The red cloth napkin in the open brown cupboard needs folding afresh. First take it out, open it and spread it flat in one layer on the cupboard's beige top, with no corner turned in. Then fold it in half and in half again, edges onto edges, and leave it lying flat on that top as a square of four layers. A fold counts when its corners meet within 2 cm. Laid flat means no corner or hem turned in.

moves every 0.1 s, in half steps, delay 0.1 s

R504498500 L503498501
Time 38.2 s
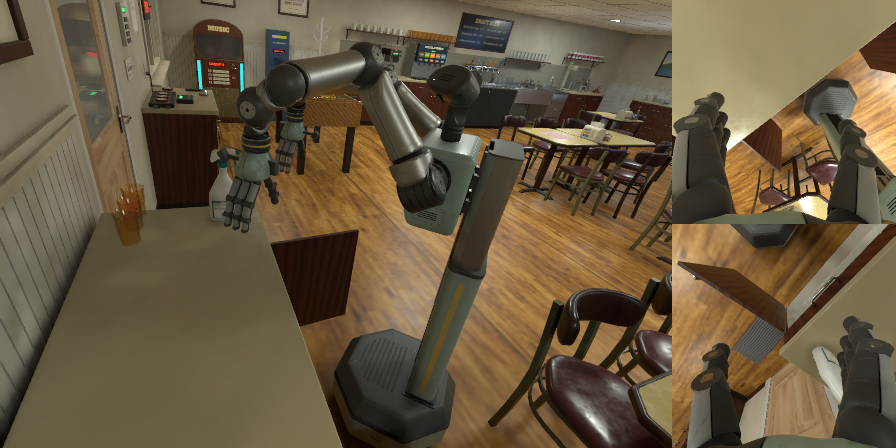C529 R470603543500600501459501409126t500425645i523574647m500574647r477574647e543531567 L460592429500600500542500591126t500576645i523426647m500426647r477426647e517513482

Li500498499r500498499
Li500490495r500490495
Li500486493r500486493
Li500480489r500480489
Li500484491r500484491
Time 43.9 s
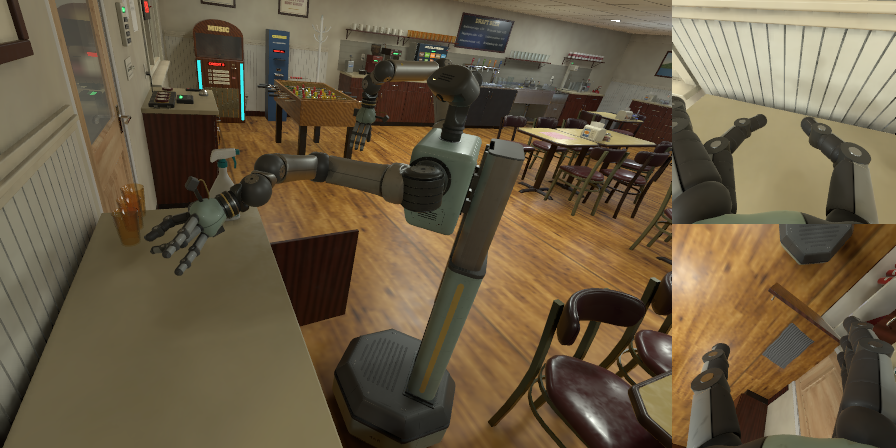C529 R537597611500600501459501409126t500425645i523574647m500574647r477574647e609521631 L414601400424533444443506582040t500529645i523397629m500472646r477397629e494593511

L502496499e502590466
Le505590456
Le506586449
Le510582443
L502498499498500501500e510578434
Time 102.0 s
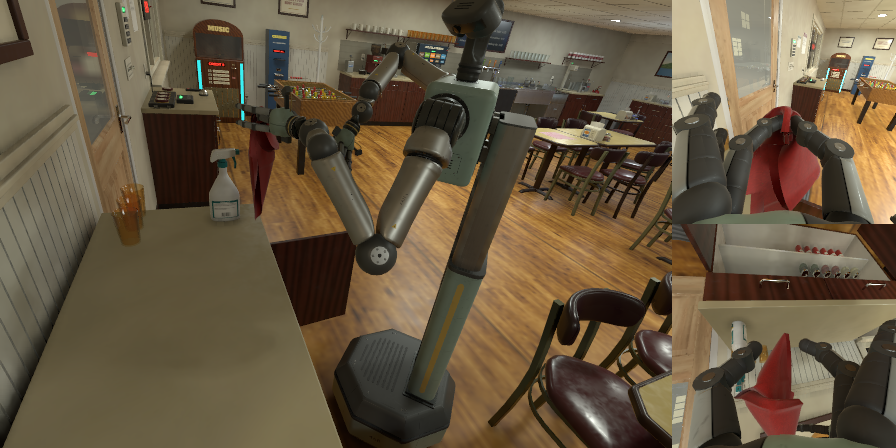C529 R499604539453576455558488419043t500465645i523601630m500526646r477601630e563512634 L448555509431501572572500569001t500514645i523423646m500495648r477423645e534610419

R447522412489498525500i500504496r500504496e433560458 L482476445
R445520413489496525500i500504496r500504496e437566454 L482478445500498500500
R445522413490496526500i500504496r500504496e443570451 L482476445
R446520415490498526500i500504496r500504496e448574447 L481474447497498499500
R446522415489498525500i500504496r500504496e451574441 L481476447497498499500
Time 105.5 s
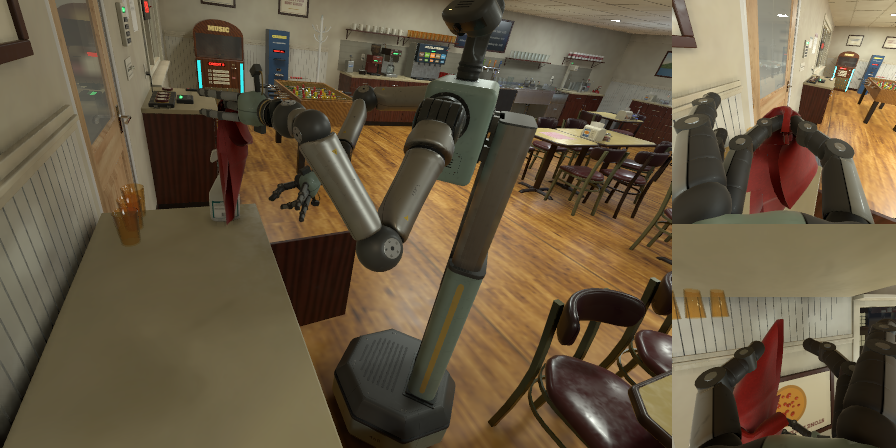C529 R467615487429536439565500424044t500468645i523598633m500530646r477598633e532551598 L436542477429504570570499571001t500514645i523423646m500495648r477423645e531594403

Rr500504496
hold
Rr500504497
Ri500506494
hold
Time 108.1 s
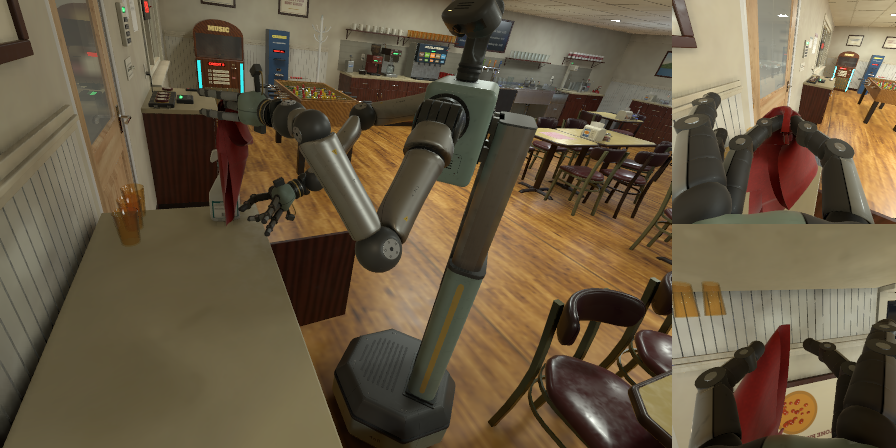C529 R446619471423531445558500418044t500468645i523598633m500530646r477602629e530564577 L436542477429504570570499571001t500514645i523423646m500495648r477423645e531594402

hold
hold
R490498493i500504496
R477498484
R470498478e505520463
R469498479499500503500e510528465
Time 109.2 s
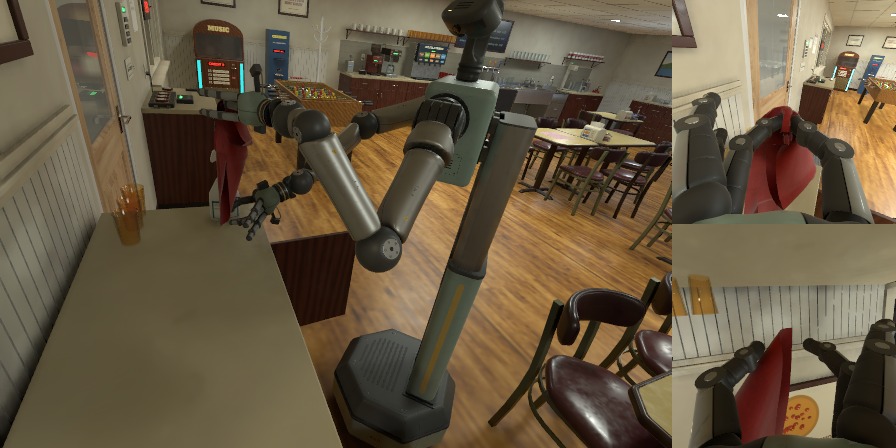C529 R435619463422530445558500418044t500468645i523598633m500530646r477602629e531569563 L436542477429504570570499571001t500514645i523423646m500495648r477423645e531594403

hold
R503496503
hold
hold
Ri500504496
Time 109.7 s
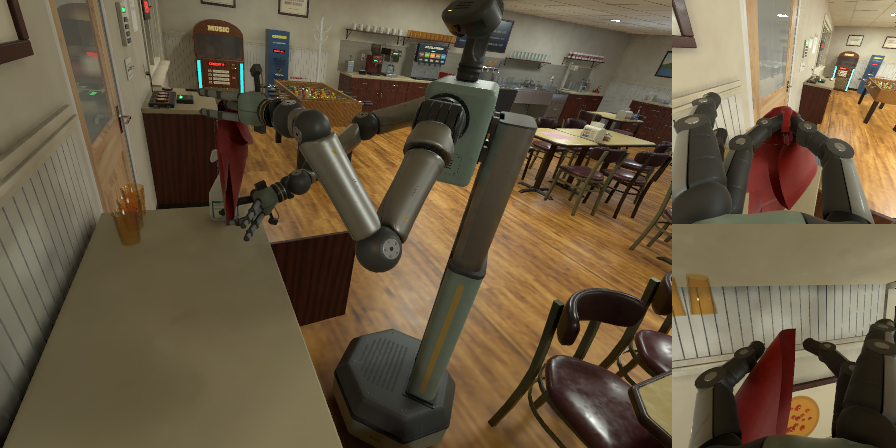C529 R434619463422530445558500418044t500468645i523597634m500530646r477602629e531569562 L436542477429504570570499571001t500514645i523423646m500495648r477423645e531594403

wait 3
Rt500503500i500505495m500497500
Rt500505500m500496500
Rm500496500
Rt500505500m500496500
Rt500505500m500496500
Rt500505500m500496500
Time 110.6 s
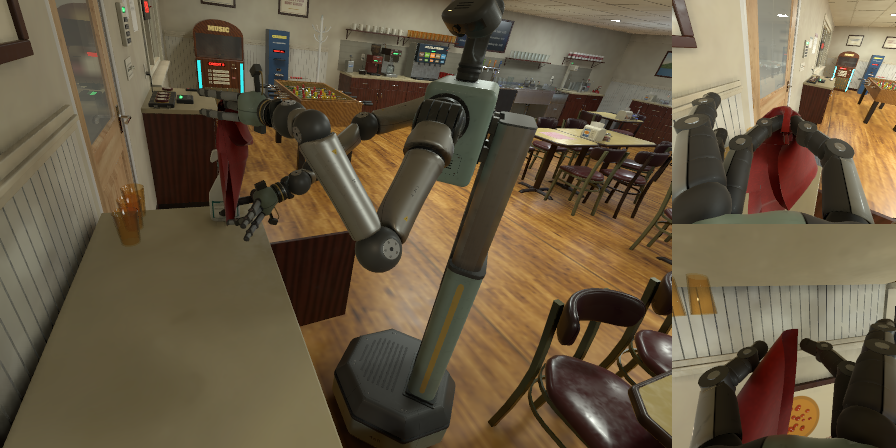C529 R434619463422530445558500418036t500472645i523597634m500526646r477602629e531569562 L436542477429504570570499571001t500514645i523423646m500495648r477423645e531594403

Rt500505500m500496500
Rt500505500m500496500
Rt500505500m500496500
Rt500505500m500496500
Rt500505500m500496500
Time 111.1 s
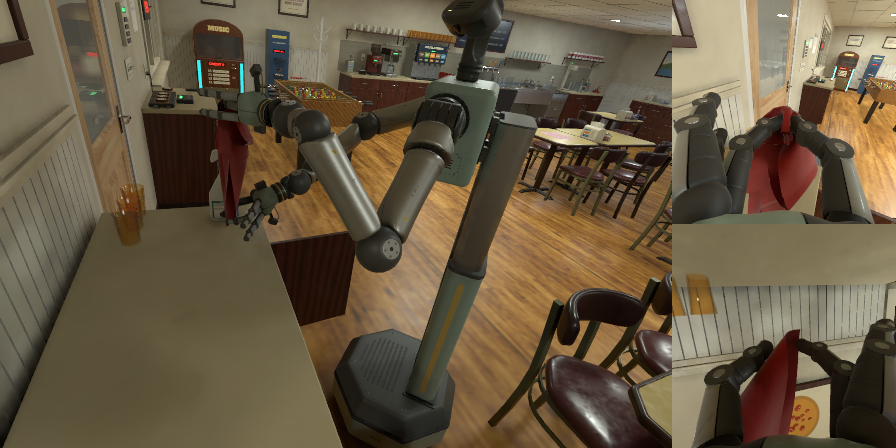C529 R434619463422530445558500418024t500479645i523597634m500520646r477602629e531569562 L436542477429504570570499571001t500514645i523423646m500495648r477423645e531594403

Rt500505500m500496500
Rt500505500m500496500
Rt500505500m500496500
Rt500505500m500496500
Rt500505500m500496500
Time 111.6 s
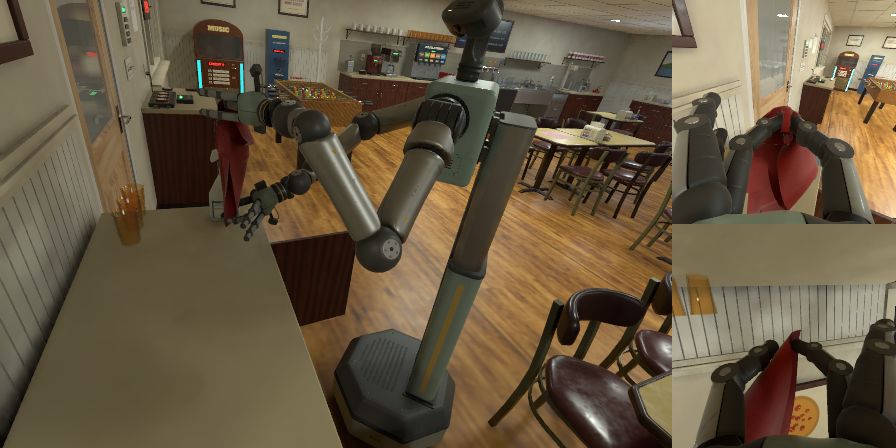C529 R434619463422530445558500418012t500485645i523597634m500515646r477602629e531569562 L436542477429504570570499571001t500514645i523423646m500495648r477423645e531594403

Rt500505500m500496500
Rt500505500m500496500
Rt500505500m500496500
Rt500505500m500496500
Rt500505500m500496500
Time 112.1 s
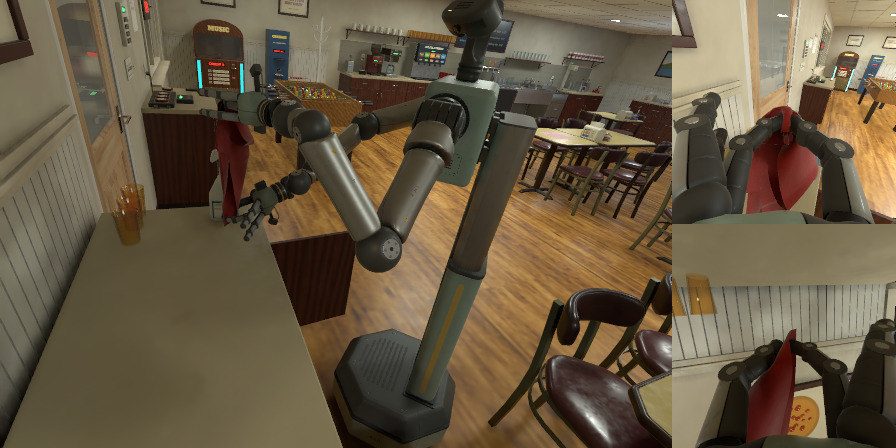C529 R434619463422530445558500418000t500492645i523597634m500510646r477602629e531569562 L436542477429504570570499571001t500514645i523423646m500495648r477423645e531594403

Rt500505500m500495500
Rt500505499m500494499
Rt500503499m500496499
Rt500514493i500503497m500480490r500497502
Rt500524486i500501499m500466479r500494505
Rt500531480i500497502m500457468r500494505
Ri500496503r500494505
Ri500496503r500494505
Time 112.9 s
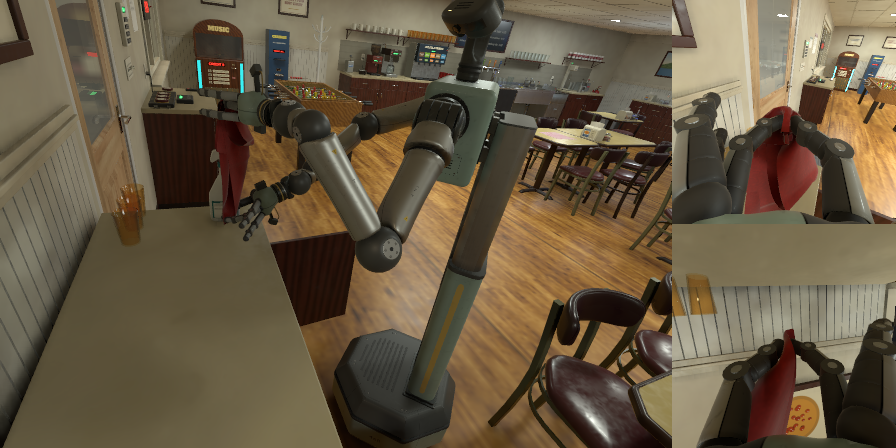C529 R434619463422530445558500418000t500494646i523595636m500509648r477598633e531569562 L436542477429504570570499571001t500514645i523423646m500495648r477423645e531594403

Ri500498501r500493505
Ri500499500r500493504
Rr500493504
Ri500502499r500493504
Rr500493504
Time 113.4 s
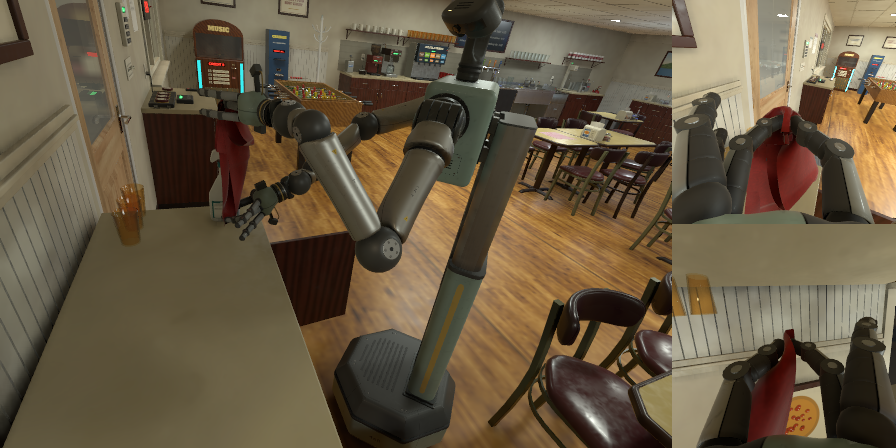C529 R434619463422530445558500418000t500494646i523586642m500509647r477588640e531569562 L436542477429504570570499571001t500514645i523423646m500495648r477423645e531594403

Rr500493504
hold
Rr500496502
hold
hold
R506490513494498505500 L506490513501502502500
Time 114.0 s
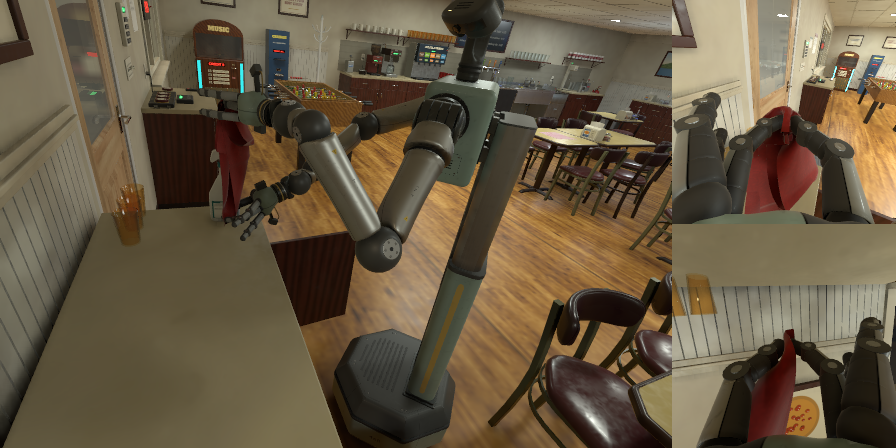C529 R434619463422530445558500418000t500494646i523589640m500509647r477579645e531569562 L436542477429504570570499571001t500514645i523423646m500495648r477423645e531594403

R507480525488496512500r500499500 L506482524502506504500
R505474541483494521500 L506472537502512505500
R507468550478494525500 L506466548504514505500
R509466555476494529500 L509462553506516504500
R509464553474494529500 L510458557505518506500
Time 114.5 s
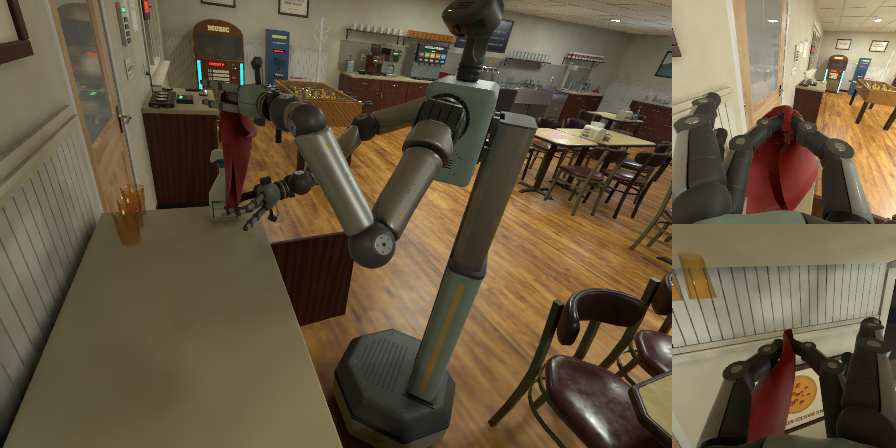C529 R435614470421513440561498421000t500494646i523589640m500509647r477578645e533572571 L436537484434500575575500566001t500514645i523423646m500495648r477423645e526592403

R510464552475494531500 L510454557506520508500
R510462552475494531500 L509456555508520507500
R509464553474494529500 L508460551507516506500
R509466549476494529500 L507466545504514505500
R509474540482496523500 L507474534502512505500
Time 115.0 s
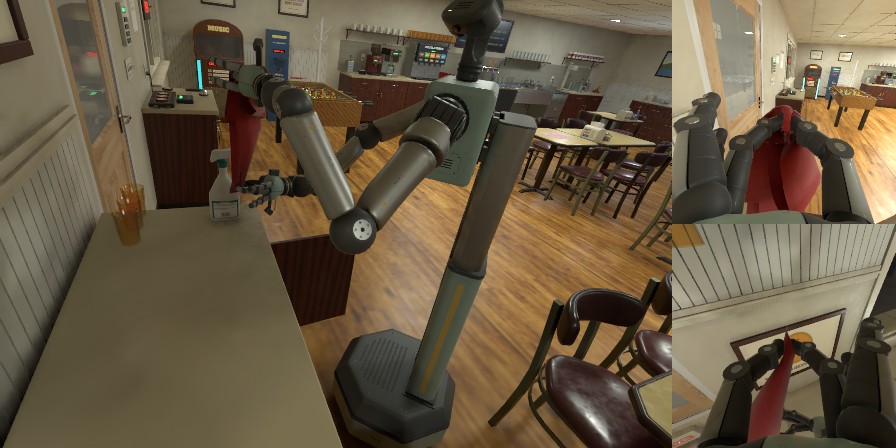C529 R436604484426478436566496425000t500494646i523589640m500509647r477578645e538582575 L438526499448492585585501552000t500514645i523423646m500495648r477423645e516586407

R508480527487498515500 L505482522502508504500
R506488513493498508500 L507490510
R504494505 L506496504
hold
hold
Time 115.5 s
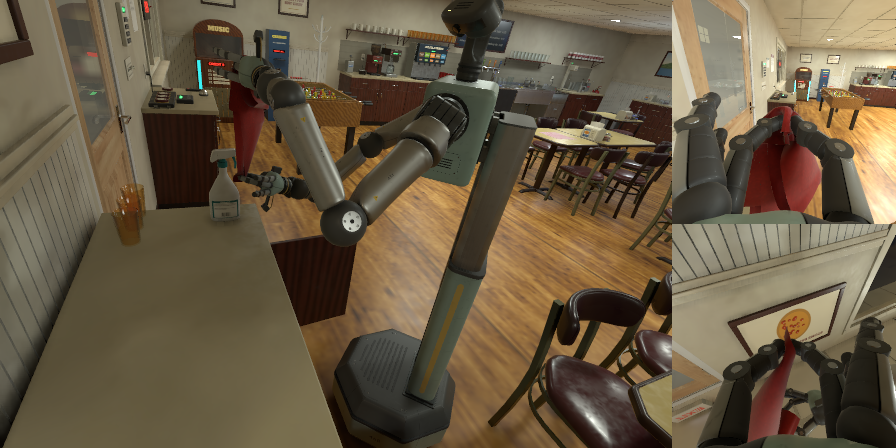C529 R437600491431463438568496427000t500494646i523589640m500509647r477578645e541588572 L438523504453490588588502547000t500514645i523423646m500495648r477423645e511584409

hold
hold
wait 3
R513480509505498498500 L494504481500496500500
R523462518510496493500 L482514460500492500500
R533444529516492486500 L472522438500488500500
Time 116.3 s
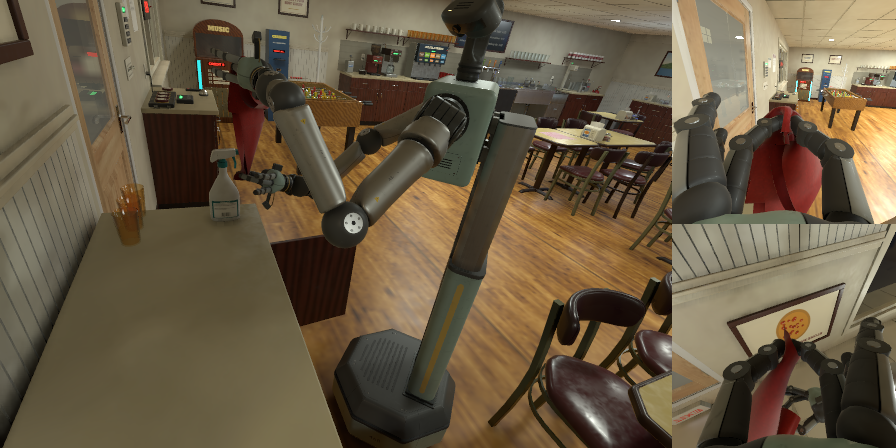C529 R438597492431466436569497427000t500494646i523589640m500509647r477578645e540586575 L437524501452490587587502549000t500514645i523423646m500495648r477423645e512585409

R542430534520490482500 L465528422500484500500
R544420535525488482500e491362616 L461530412500482500500
R545416532525488482500e501356594 L457532410500482500500t500482491m500528483
R540412526524488480500e511354574 L456532408499482498500t500479490m500532480
R535408519523490479500e517358554 L456534408501482497500t500484493i500501500m500524486r500501500e514502492
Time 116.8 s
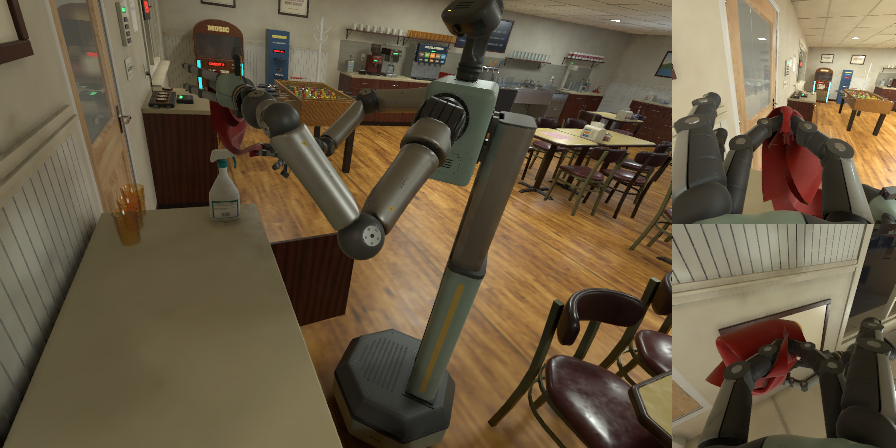C529 R448579500434491426575500433000t500495646i523589640m500509647r477578645e536555606 L425532479439490579579502561000t500514645i523423646m500495648r477423645e521589405

R526404510523494479500e521364532 L461538412502482499500t500483492m500526485e525512491
R520400504521496479500m500458469e526366515 L467546416500482500500t500485493m500524487r500499500
R514396498521498479500 L482560425497482497500i500499499r500499500
R510398493521500479500 L496576436494484492500
R507396492520500480500 L512590453492488488500
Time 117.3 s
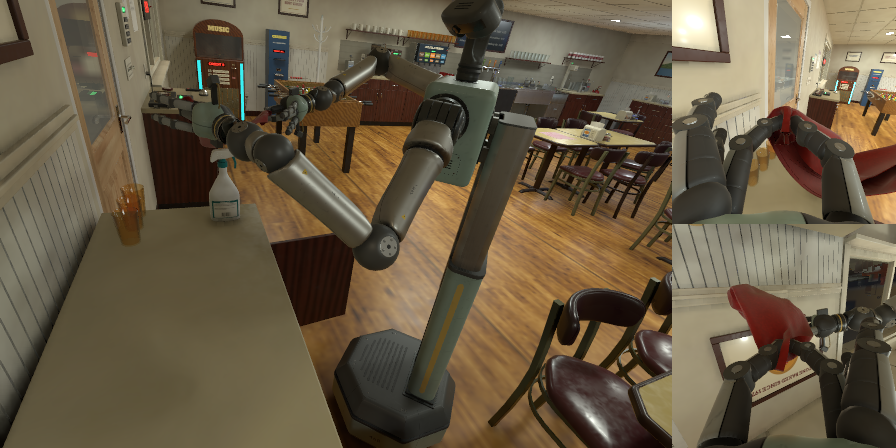C529 R453553502437519424577499436000t500495646i523589640m500509647r477578645e542518614 L416547456427493568568501573000t500514645i523423645m500495648r477422645e529593402

R507400492519500478500e527402462 L526594471492490488500
R506402493520500480500e525408454 L534594483492492488500
R507408492519500483500e522422451 L534590487492494488500
R506430493513500485500e514448459 L529570491493496490500
R503452497508500490500e509468467 L519550494495496494500
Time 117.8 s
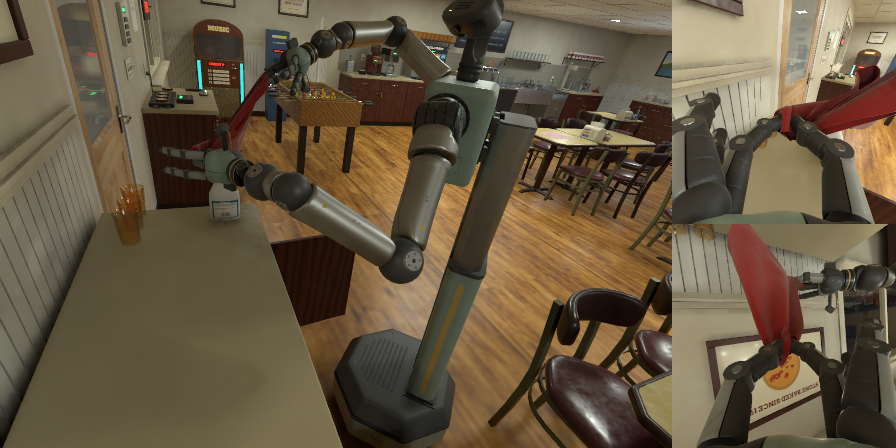C529 R455529499443542430576497436000t500495646i523589640m500509647r477578645e550492605 L423572448422506562562498578001t500514645i523423645m500495648r477422645e544601403

R502474499505500496500e503484481 L510524498
R502488504502500499500
L503498503t500483492m500526485
R505498502 Lt500480491m500530482
Lt500477489m500533478
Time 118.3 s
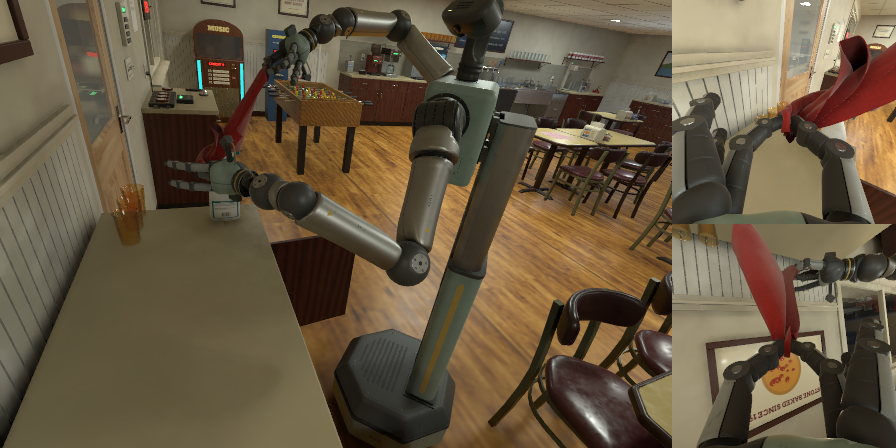C529 R454525499445547431576496436000t500495646i523589640m500509647r477578645e552487601 L424577448421508561561498579000t500514645i523423645m500496648r477422645e549603404

L506498504t500475487m500536475
L514502516t500473485m500539471
L519504529t500472484m500541469
R504498505 L523504538t500477489i500502501m500534478r500502501
L526504539t500483492i500503502m500526485r500503501
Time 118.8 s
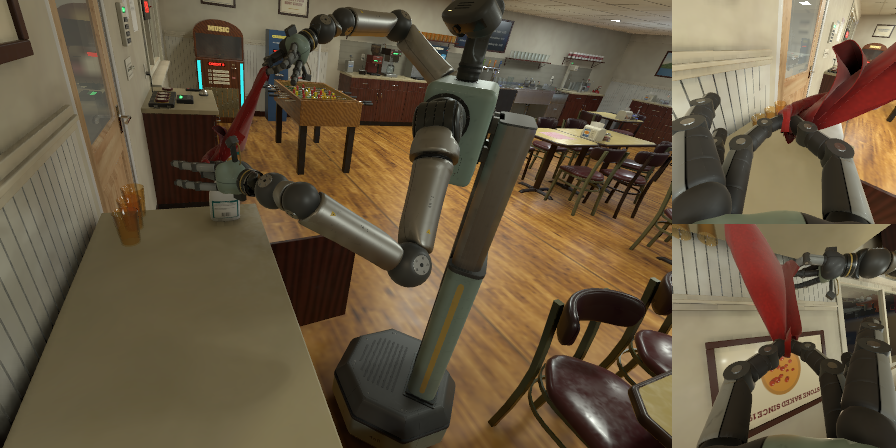C529 R454525499444547431576496436000t500495646i523589640m500509647r477578645e552487601 L427578451421508561561498579000t500513645i523423645m500496648r477422645e550604405

L524506535t500485494i500502501m500524487r500502501
L520504526i500500501r500500499
L513500514i500499499r500499499
Li500498499r500498499
hold
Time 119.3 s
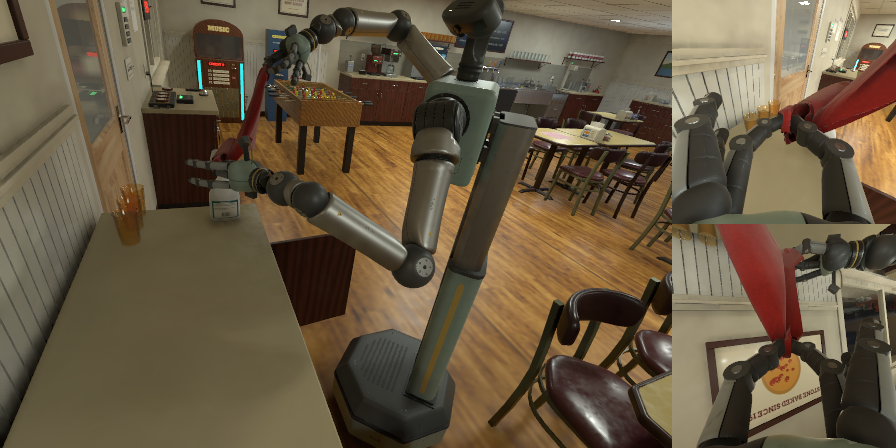C529 R455525499444547431576496436000t500495646i523589640m500509647r477578645e552487601 L431580458421508561561499579001t500514645i523424646m500495648r477424645e554608409

hold
Lt500485493m500523487r500499500
Lt500495497i500492496m500509494r500492496
L503498501t500512500i500483491m500485499r500486492
Lt500522500i500476485m500470499r500478486
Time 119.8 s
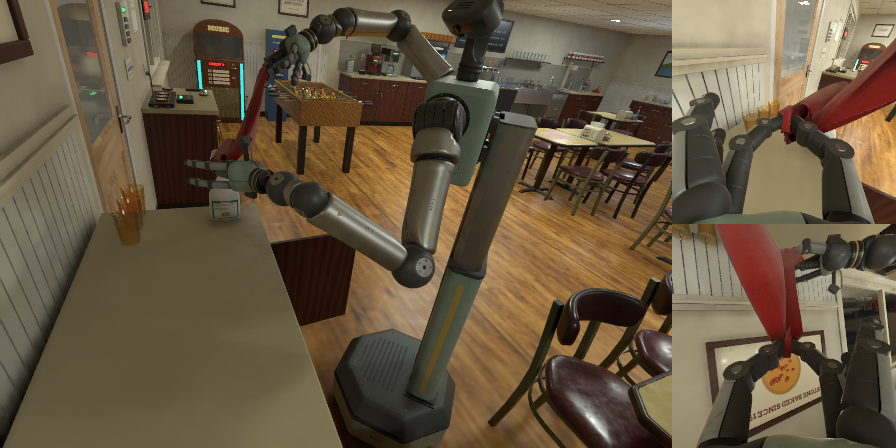C529 R455525499444547431576496436000t500495646i523589640m500509647r477578645e552487602 L431580458421508561561499579001t500514645i523420644m500495647r477419644e554608409

Lt500525500i500484489m500467500r500484489
Lt500518500i500490492m500477500r500487491
Lt500509499i500495496m500491499
hold
hold
